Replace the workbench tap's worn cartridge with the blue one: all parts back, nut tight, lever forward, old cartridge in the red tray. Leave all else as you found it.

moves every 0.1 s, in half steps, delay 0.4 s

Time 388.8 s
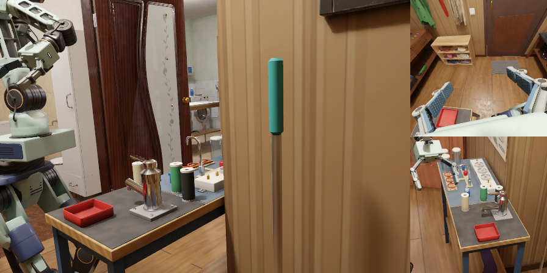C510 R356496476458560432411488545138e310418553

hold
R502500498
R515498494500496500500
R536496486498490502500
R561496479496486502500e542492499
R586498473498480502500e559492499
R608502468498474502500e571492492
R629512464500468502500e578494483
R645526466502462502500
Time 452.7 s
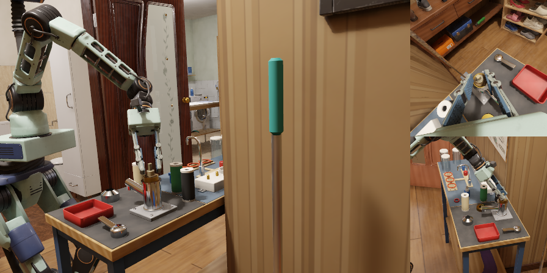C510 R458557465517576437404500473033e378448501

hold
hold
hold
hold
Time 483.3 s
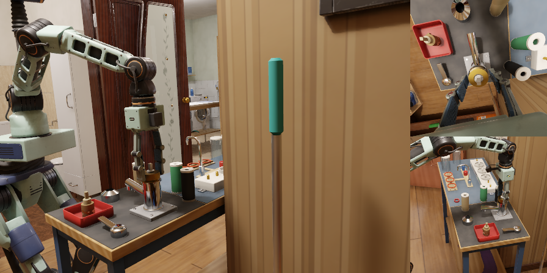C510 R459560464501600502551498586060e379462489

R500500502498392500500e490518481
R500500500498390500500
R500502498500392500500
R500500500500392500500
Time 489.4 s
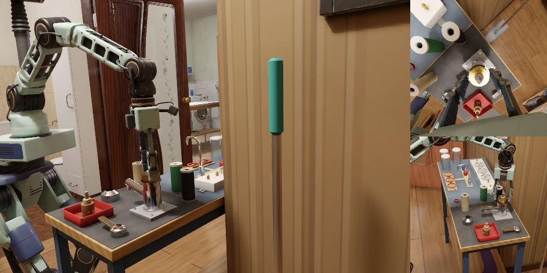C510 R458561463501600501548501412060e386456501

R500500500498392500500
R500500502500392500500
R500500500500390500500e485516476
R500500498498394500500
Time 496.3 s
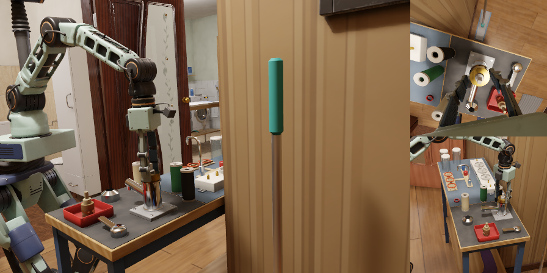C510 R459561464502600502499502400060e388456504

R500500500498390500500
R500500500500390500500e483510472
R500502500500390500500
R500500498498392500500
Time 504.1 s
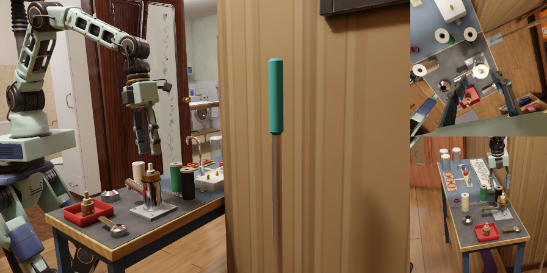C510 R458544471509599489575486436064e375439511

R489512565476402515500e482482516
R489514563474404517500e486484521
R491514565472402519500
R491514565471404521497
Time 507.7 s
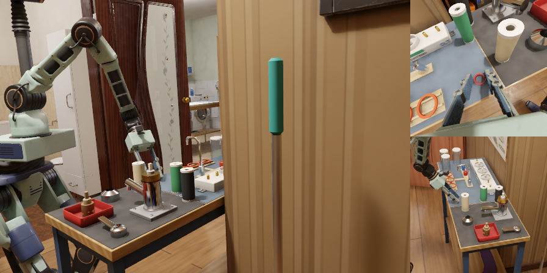C510 R447585534536579450419500442031e399451535

hold
R500468500500502500500
R500434498
R498410496500504500500
R500402486500506500500
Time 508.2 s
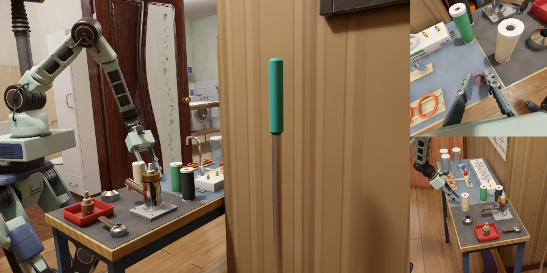C510 R447585534536579450419500442031e399451535

R504410462500508502500e431444488
R509426437500508502500e438458477
R514446415500506500500e451472474
R515458403500506500500
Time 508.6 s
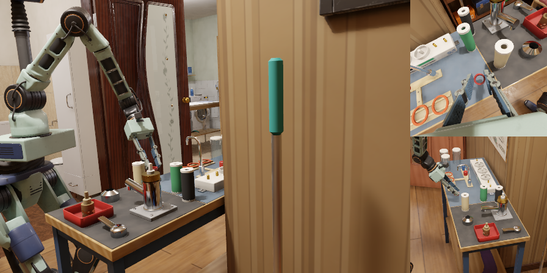C510 R447567533535579449417500444031e386438536

R516468397498506500500
R516472397498506498500
R516474397498504498500
R516474397498504500500
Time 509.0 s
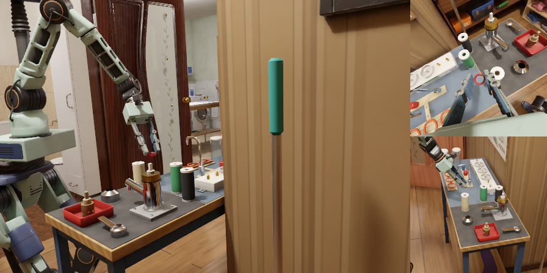C510 R450554516532579448415500448031e375431531

R516474397498506500500
R514474397500506500500e488508462
R513472399500506500500e490510461
R513476403e496512465
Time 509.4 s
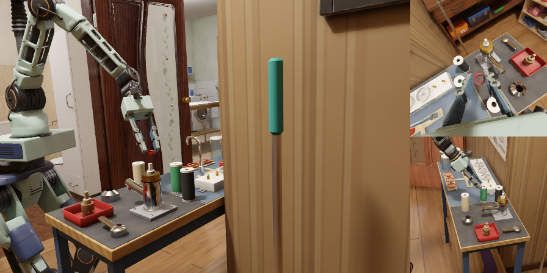C510 R454548493530579446413500451031e371430525

R512500425498504500500e508518469
R508522451498504498500
R505518476
hold
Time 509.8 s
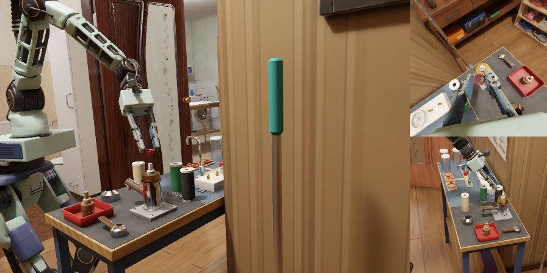C510 R457543471527579446411500455031e369432517

R500500502
hold
hold
hold
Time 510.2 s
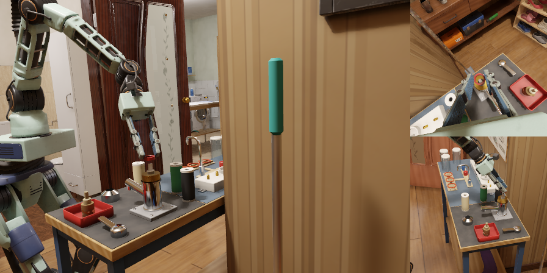C510 R458545464527579445410500456031e371435513

R500514500
R500530500
R502536500
R502534502
R500532502
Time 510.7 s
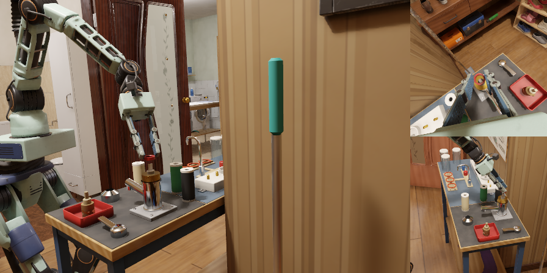C510 R458546464527579444410500456031e372436513

R500524500
R498514500
hold
hold
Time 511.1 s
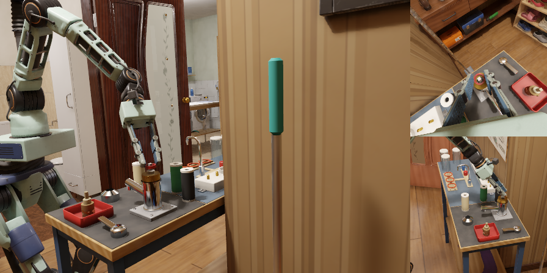C510 R458554465527579444410500457031e375439512

R500502500502502500513
hold
R500502500500500500500
hold
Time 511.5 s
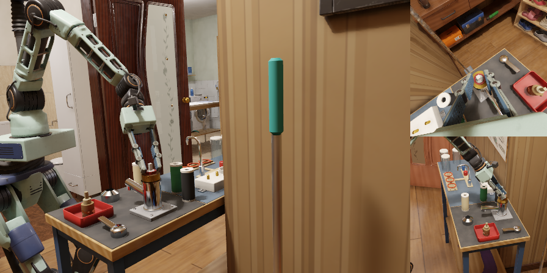C510 R458556465527579444410500456031e376440511

R500482500
R500456500500502500500
R485448510500504500506
R458464532500506502500
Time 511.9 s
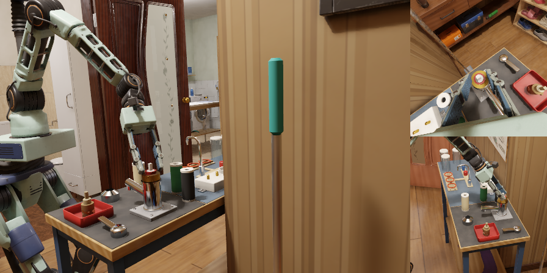C510 R458557465527579445410501457044e376440511

R438490549500508502512
R427516556500508500500
R423534556502508500510e483482524
R423538558502508500500e488488519
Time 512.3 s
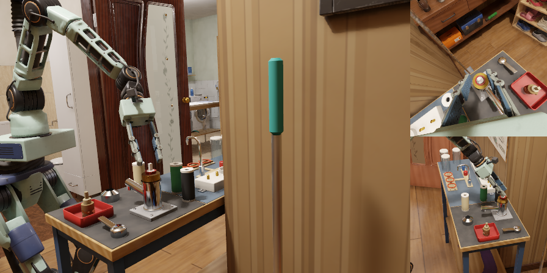C510 R456548466526579444409501459049e371434516

R425538558500508502510
R425538560500508502500
R429542554502508500508
R432550551502508500500
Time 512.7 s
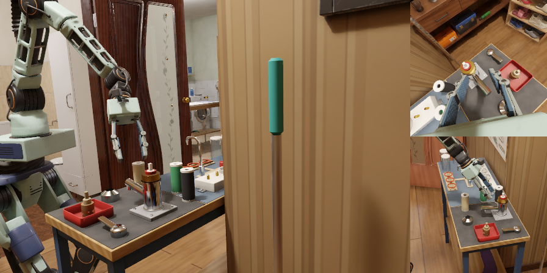C510 R439552478523579443407501464066e366429522

R449558539502508502500
R476564519
R493552505502504502500
R500524500
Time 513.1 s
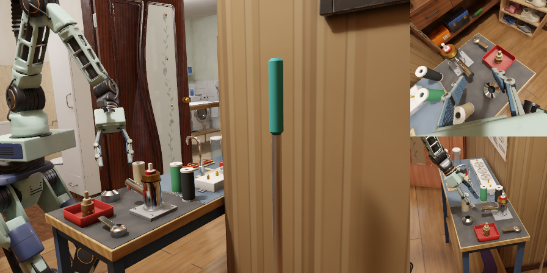C510 R423561491519579442405501469079e368428526

R500504500
R500500500500500500500
hold
hold
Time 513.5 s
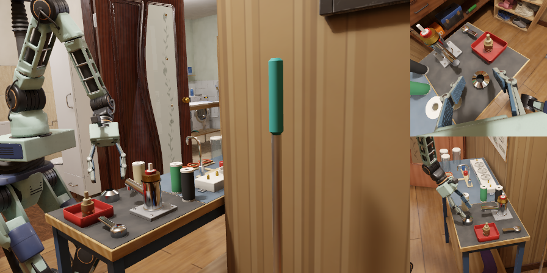C510 R418572495516579441404500473079e376435522

R503522494500500500494
R503546488500500500490
R503552488e536544468
R500540496
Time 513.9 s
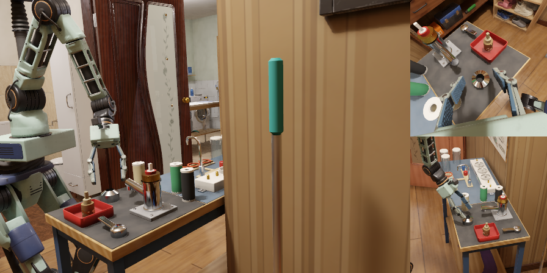C510 R418572495516579441404500473079e376435522

R500522500
hold
R500500500
R498500500500500500477
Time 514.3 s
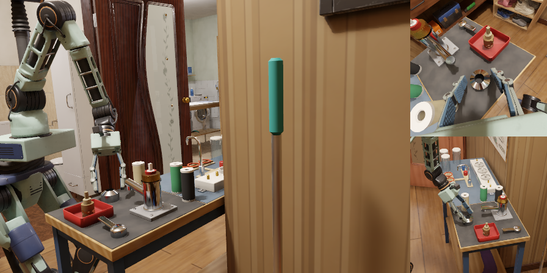C510 R418581493516579441404499474069e384443516

hold
R500500500
hold
hold
hold
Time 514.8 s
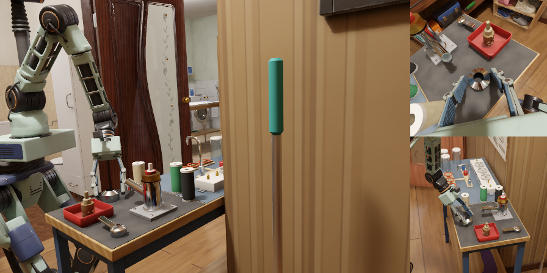C510 R418583493516579441404500473069e384444516

hold
hold
hold
hold
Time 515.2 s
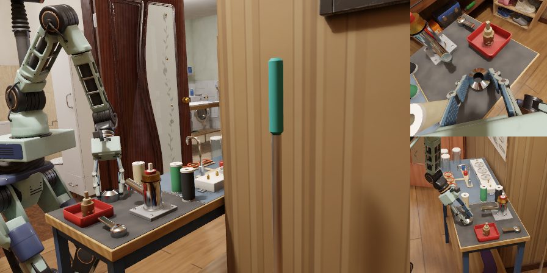C510 R418583493516579441404500473057e384444516

R500468500500498500500
R500432500500496500500
R502408498500496500500
R511400491500494500500
R531404475500492500500
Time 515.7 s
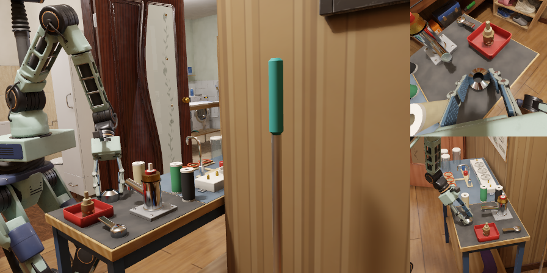C510 R418582493516579441404499473057e384444516

R553418462500492500500
R568438449500494500500
R579450440498494500500e498506478
R582458437498492500500
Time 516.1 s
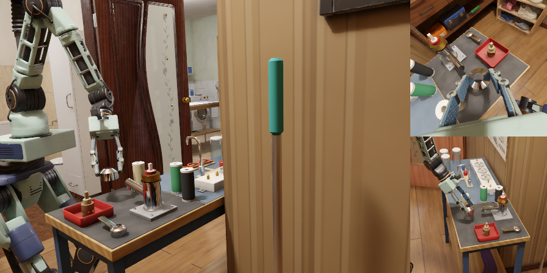C510 R422559490520579443405500468057e365427527

R584460437498492500500
R586460437498492498500
R579466442498492498500
R561490455498492498500
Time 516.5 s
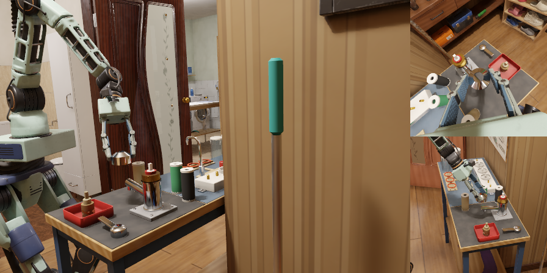C510 R436549480522580443407500464057e362426526

R542514468498494498500
R520516484
R506506497
hold
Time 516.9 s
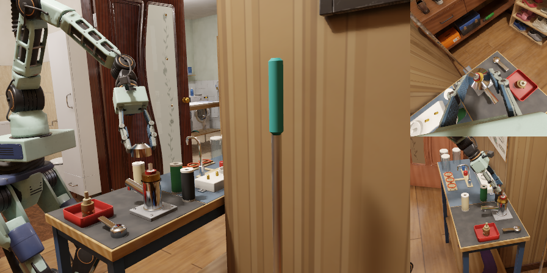C510 R455542466525580445409500458057e368432517

hold
R500516500500498502500
R502532502
R504544502
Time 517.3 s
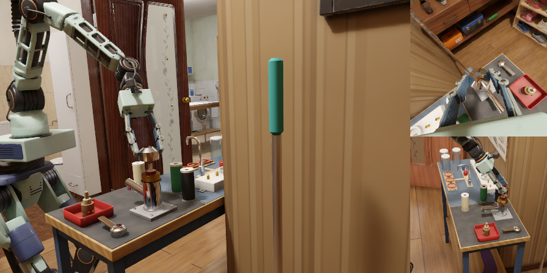C510 R458544464527579445410501457057e370434515

R502544502
R500538500
R500532500
R500528500e512514487
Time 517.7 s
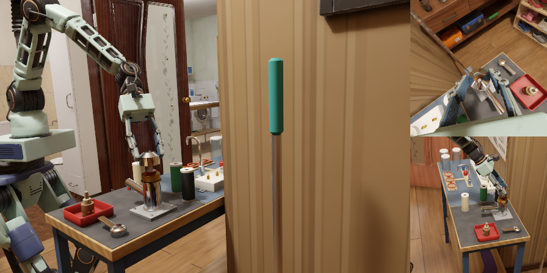C510 R458548464527579445410500456057e372436514

R500530500
R500528500
R500528502502500500500
R500530502
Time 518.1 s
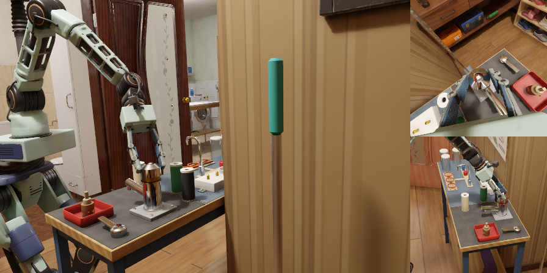C510 R458557465527579445410500456057e377440512

hold
hold
hold
R500506502
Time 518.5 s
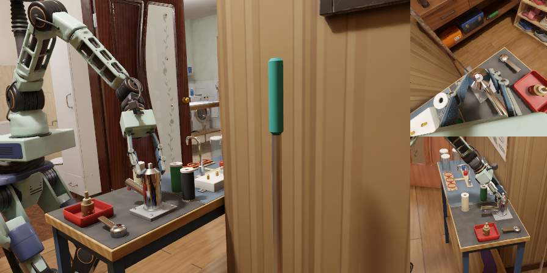C510 R458560464527578444410500456058e379442511

R500496502
R500494502
hold
hold
